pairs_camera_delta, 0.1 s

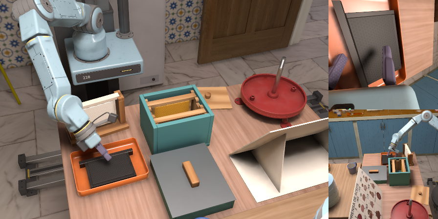R -177 144 1042, 59 76 26, 30 10 -95, 69. Base. Camera 878, 2 -74 -67

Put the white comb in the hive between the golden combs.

position x=-1 y=-18 z=-13 | base forward=+0 left=+0 turn_left=+0.0
